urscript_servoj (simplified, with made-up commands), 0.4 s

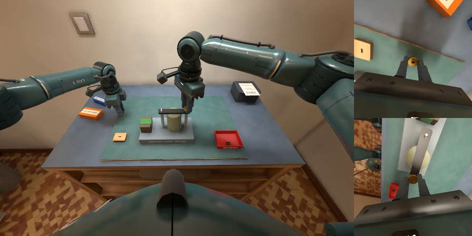R joints 91 20 -86 87 91 -94 130, 483 -47 166, 0 1 -100, 89 46 0, 23. L joints 85 33 -98 61 -88 78 124, 587 257 48, 0 0 -100, 99 10 0, 25. Torso joints 420. Base. Head -1 46. Camera 110 -2 499, 69 -2 -72, -2 -100 0
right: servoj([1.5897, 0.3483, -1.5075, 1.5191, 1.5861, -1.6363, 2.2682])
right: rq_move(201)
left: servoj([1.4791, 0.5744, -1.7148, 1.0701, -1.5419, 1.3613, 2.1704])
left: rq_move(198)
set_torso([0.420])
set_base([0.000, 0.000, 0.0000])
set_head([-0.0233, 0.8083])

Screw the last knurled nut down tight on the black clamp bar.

right: servoj([1.5875, 0.3517, -1.5041, 1.5224, 1.5835, -1.6386, 2.3901])
right: rq_move(255)
left: servoj([1.4798, 0.5748, -1.7148, 1.0716, -1.5421, 1.3617, 2.1715])
left: rq_move(255)
set_base([0.000, 0.000, 0.0001])
